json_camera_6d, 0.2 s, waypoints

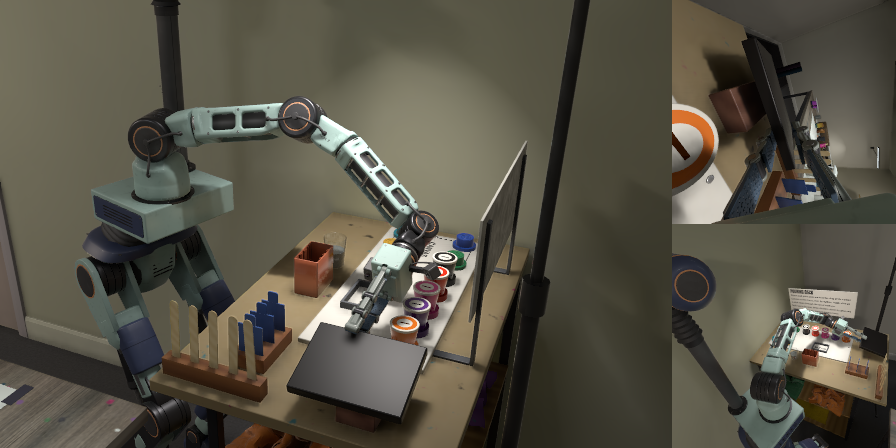R 38 190 1221, -47 63 -62, -11 -74 -66, 28. Base. Camera 775, 2 -91 -41
{"arm": {"position": [0.038, 0.190, 1.221], "rotation": [0.875, 0.246, -0.417, -0.107, -0.741, -0.663], "gripper": 0.028}, "base": [0.000, 0.000, 0.000]}

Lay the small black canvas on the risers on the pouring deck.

{"arm": {"position": [0.038, 0.190, 1.221], "rotation": [0.875, 0.247, -0.417, -0.107, -0.741, -0.663], "gripper": 0.000}, "base": [0.000, 0.000, 0.000]}
